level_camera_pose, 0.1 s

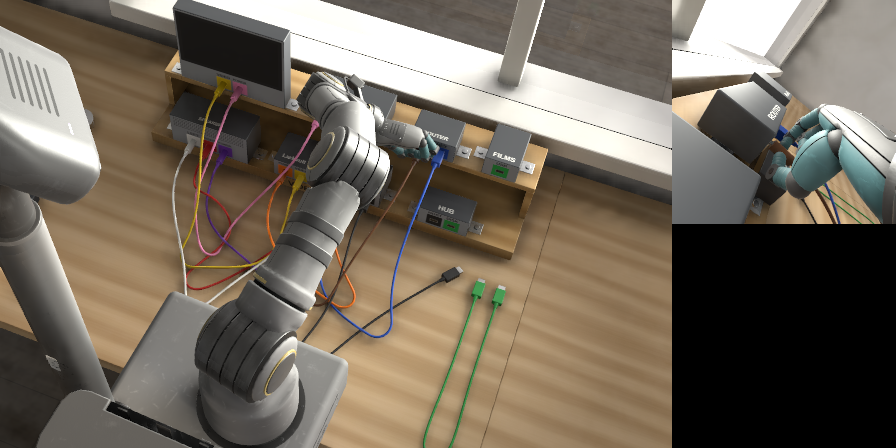R 191 1256 982, 39 92 4, 87 -36 -34, 0, tips 16 29 89, 16 47 91, 5 38 53. Base. Camera 2160, 3 83 56, 100 -4 0
R548814496539592504587464466000t500500500i500500500m500500500 B500500500

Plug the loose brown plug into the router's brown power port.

R548814497539592504587464466000t504523485i505479483
